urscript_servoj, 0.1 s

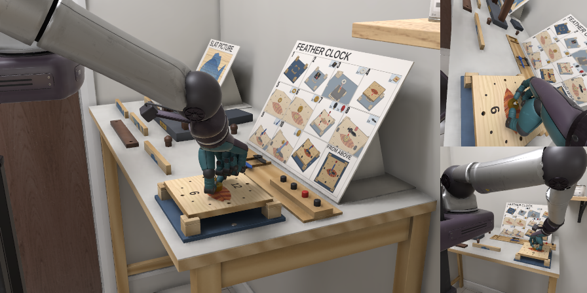R joints 91 84 59 102 133 -41 101, 394 -198 42, 0 0 -100, 53 85 0, 11, tips 16 29 107, 17 65 109, 7 44 63, -10 42 56, -22 41 51. Torso joints 841. Base. Camera 240 -1010 410, 19 93 -32, 98 -20 -2
servoj([1.5931, 1.4698, 1.0299, 1.7766, 2.3275, -0.7203, 1.7700])
rq_move(226)
set_thumb([0.016, 0.029, 0.107])
set_index([0.017, 0.065, 0.109])
set_middle([0.007, 0.044, 0.063])
set_ring([-0.010, 0.042, 0.056])
set_little([-0.022, 0.041, 0.051])
set_torso([0.841])
set_base([0.000, 0.000, 0.0000])

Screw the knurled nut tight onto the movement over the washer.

servoj([1.5938, 1.4711, 1.0284, 1.7769, 2.3264, -0.7177, 1.7702])
rq_move(206)
set_thumb([0.016, 0.023, 0.108])
set_index([0.016, 0.070, 0.108])
set_middle([0.007, 0.044, 0.065])
set_ring([-0.010, 0.041, 0.058])
set_little([-0.021, 0.040, 0.052])
set_base([0.000, 0.000, 0.0001])
